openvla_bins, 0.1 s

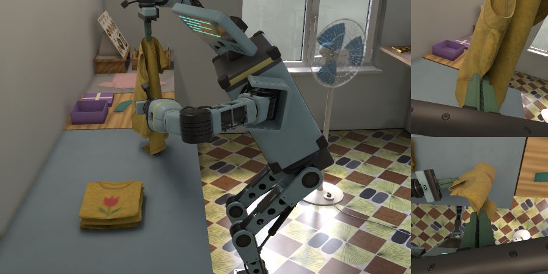R -228 -396 1825, 0 91 40, -36 -38 86, 2. L -239 -137 1841, -29 -21 94, 96 -10 27, 2. Base. Camera 853, 0 -92 -40

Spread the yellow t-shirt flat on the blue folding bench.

128 127 129 128 119 124 7 129 127 122 122 133 128 0 128 128 128
